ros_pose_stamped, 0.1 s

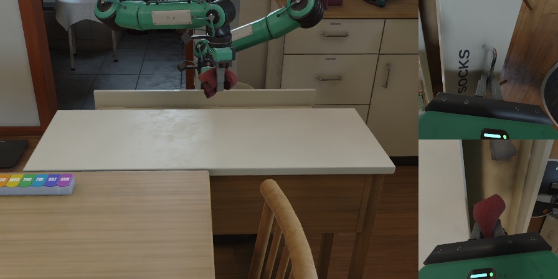R 533 -77 847, 0 1 -100, -99 -11 0, 19. L 357 -85 699, 72 -4 -69, -69 5 -72, 10. Base. Camera 1827 -264 1377, -87 11 -48, 12 99 1
right_pose: {position: {x: 0.5327, y: -0.0770, z: 0.8475}, orientation: {x: -0.745, y: 0.667, z: 0.002, w: 0.003}}
right_gripper: {position: 0.0189}
left_pose: {position: {x: 0.3574, y: -0.0848, z: 0.6989}, orientation: {x: -0.628, y: 0.671, z: -0.285, w: 0.272}}
left_gripper: {position: 0.0098}
base: {forward: 0.0000, left: 0.0000, turn_left: 0.000}

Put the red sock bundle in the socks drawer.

right_pose: {position: {x: 0.5079, y: -0.0782, z: 0.8087}, orientation: {x: -0.745, y: 0.667, z: 0.004, w: 0.001}}
right_gripper: {position: 0.0104}
left_pose: {position: {x: 0.3506, y: -0.0880, z: 0.6963}, orientation: {x: -0.629, y: 0.674, z: -0.283, w: 0.263}}
left_gripper: {position: 0.0003}
base: {forward: -0.0001, left: 0.0001, turn_left: 0.000}
